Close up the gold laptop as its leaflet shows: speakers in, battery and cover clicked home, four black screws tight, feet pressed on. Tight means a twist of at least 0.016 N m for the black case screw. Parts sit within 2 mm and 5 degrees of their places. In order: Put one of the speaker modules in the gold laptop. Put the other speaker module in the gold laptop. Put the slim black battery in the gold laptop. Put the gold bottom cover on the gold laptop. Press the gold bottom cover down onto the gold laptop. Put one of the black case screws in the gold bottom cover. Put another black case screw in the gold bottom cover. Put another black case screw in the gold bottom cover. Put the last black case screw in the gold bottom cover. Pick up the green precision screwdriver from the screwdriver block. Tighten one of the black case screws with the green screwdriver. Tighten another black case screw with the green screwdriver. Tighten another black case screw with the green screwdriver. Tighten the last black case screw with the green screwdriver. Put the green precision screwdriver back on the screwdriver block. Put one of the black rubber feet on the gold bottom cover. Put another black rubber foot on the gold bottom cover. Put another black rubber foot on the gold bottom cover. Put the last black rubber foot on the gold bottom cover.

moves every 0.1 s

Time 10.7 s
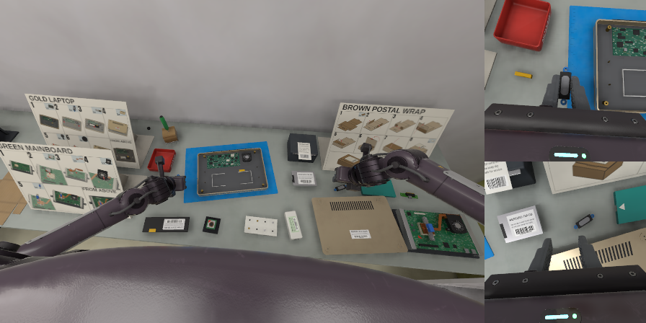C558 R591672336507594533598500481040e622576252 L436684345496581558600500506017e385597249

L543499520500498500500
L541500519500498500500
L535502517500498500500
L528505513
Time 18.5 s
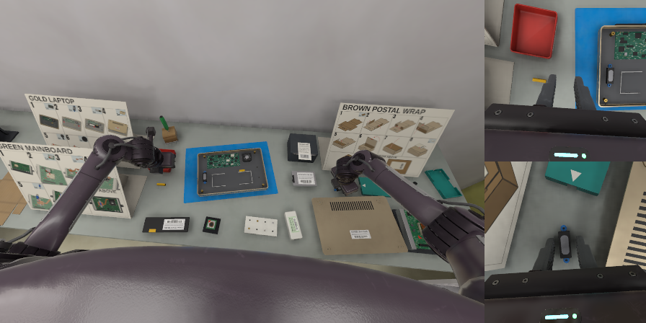C558 R606701342534594511530500405032e599597269 L427671352500594534600500500028e396607256

hold
R500499498500500500468
hold
hold
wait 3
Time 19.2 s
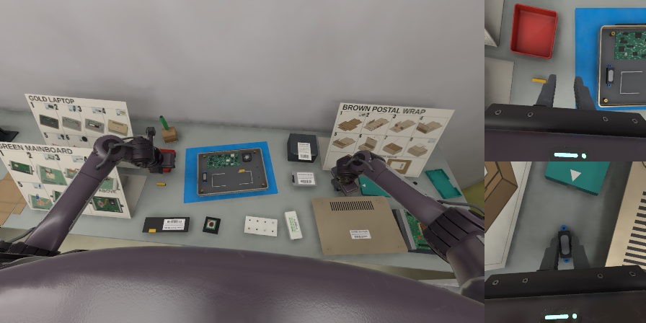C558 R606701342534594510530500405017e599597269 L427671352500594534600500500028e396607256

hold
hold
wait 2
R500492499
R498483499500499500500
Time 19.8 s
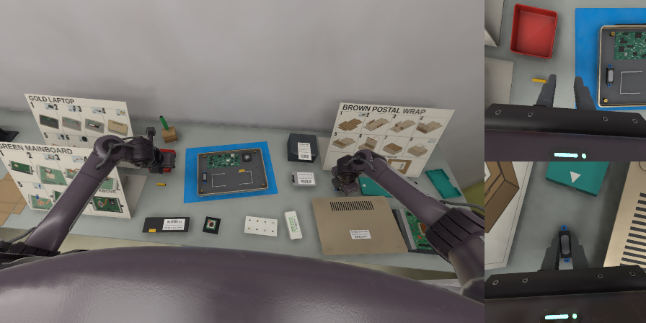C558 R606699342534594511530500405017e600597268 L427671352500594534600500500028e396607256

R491473501500494500500
R482465504500489500500
R475462505500485500500
R470464506500483500500
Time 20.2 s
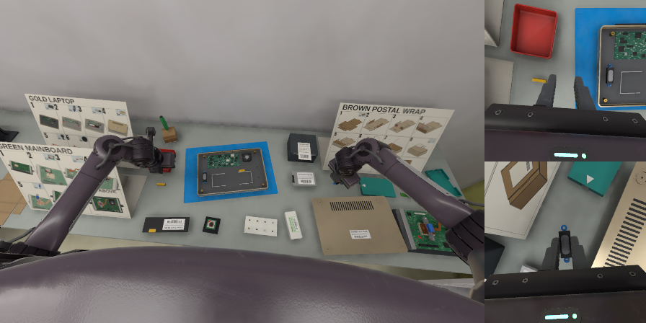C558 R597684344531593517548500412017e605593266 L427671352500594534600500500028e396607256

R466470507500482500500
R463477508500482500500
R458487509500482500500
R454494509499482500500
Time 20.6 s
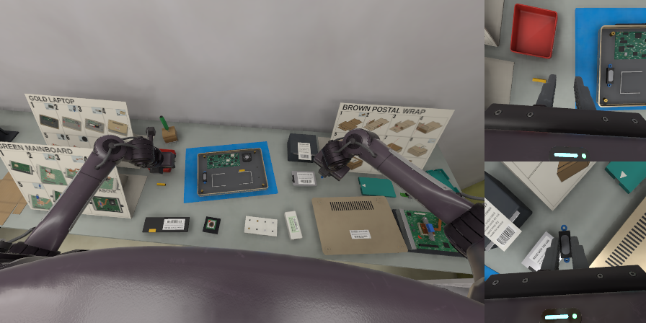C558 R579676348525593525570500429017e605591269 L427671352500594534600500500028e396607256

R451497509500482500500
R451498509500482501500
R451499510500483501500
R451500509500483500500
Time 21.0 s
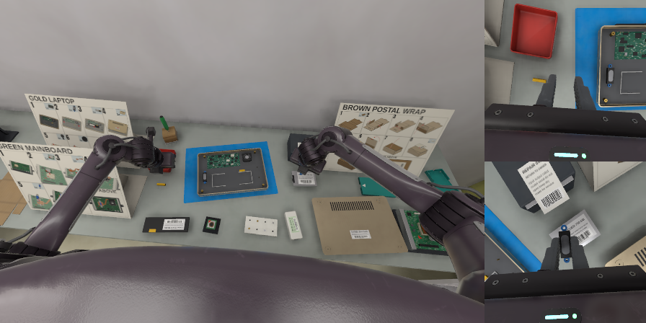C558 R557676353518594530587500450017e598593275 L427671352500594534600500500028e397607256

R451499509501482500500
R451499509501482501500
R453501509500482501500
R454504508500482500500
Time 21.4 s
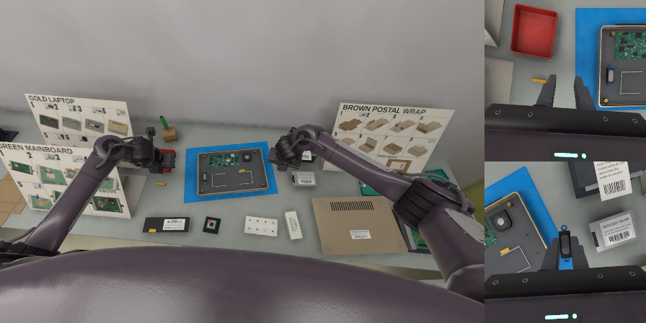C558 R536676357508594534597500477017e588594282 L427671352500594534600500501028e397607256

R458511507500482500500
R463520505500483500500
R470525504501484501500
R477527503501486501500
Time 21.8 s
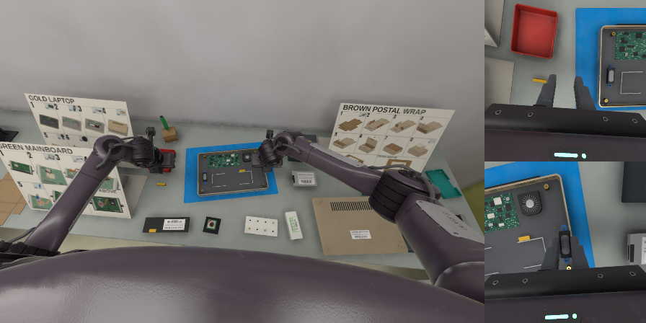C558 R520686360499594535600500502017e578594288 L427671352500594534600500501028e397607256

R485522502500490501500
R491513500500494500500
R497506499501497500500
hold
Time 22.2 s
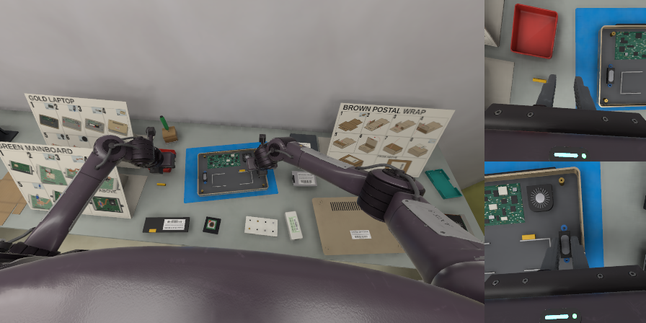C558 R516691361497593535599500511017e572595289 L427671352500594534600500500028e397607256

hold
hold
hold
hold
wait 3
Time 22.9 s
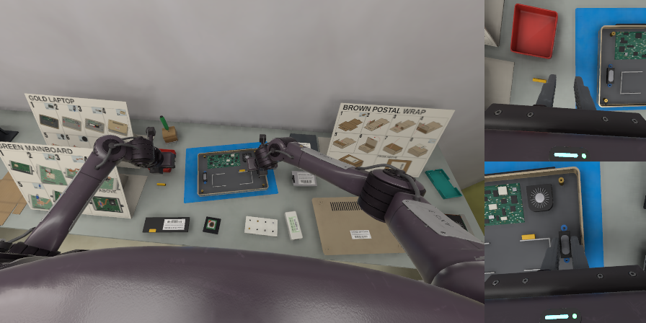C558 R516691361496593535599500510017e572595289 L427671352500594534600500500028e397607256

R502509498
R502516498
R501511498
R502503499
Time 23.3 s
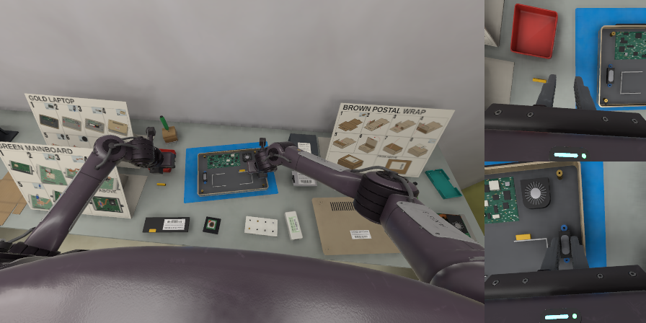C558 R517696360497594535599500510017e570597288 L427671352500594534600500500028e397607256

hold
hold
hold
R500501499
R500503500
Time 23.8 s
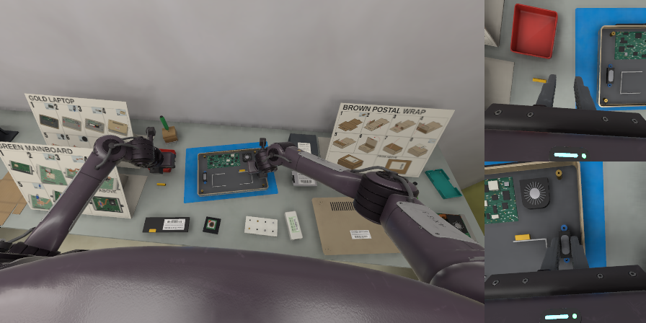C558 R517697361496593535599500510017e570597288 L427671352500594534600500500028e397607256

R500505499
R501505499
hold
hold
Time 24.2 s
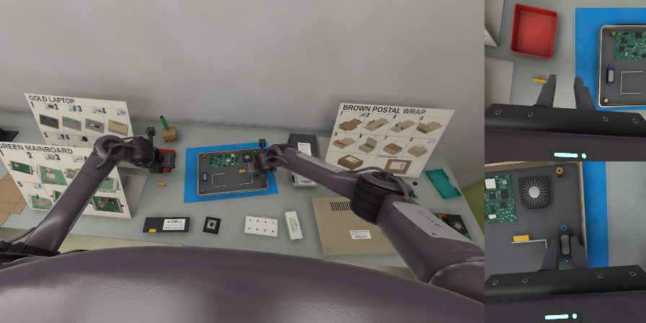C558 R516699361496594535599500510017e568597288 L427671352500594534600500500028e397607256

hold
R502500499500500500511
hold
hold
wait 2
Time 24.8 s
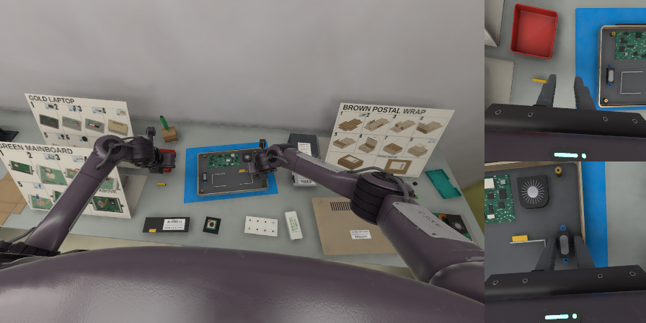C558 R517699361496594535599500510028e568597288 L427671352500594534600500500028e397607256

R500499498
R500492495
R502479491
R503477492
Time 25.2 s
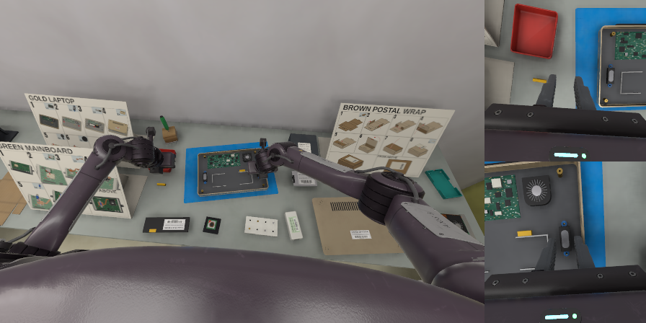C558 R517693359496593535599500510028e572596288 L427671352500594534600500500028e397607256

R502487495
hold
hold
hold
